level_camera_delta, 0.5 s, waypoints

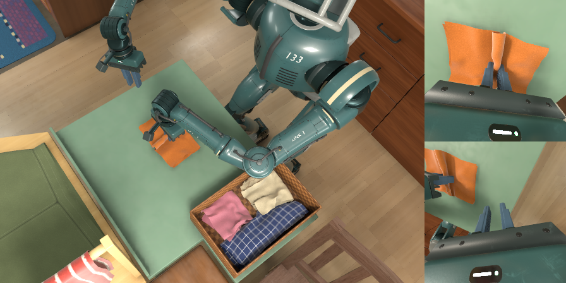R -202 1121 721, 17 96 -22, -90 24 36, 21. L -88 1199 573, 0 100 1, -64 -1 77, 10. Base. Camera 1212, 4 91 42, 100 -4 0

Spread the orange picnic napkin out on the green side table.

R500500500 L500504500500500499490
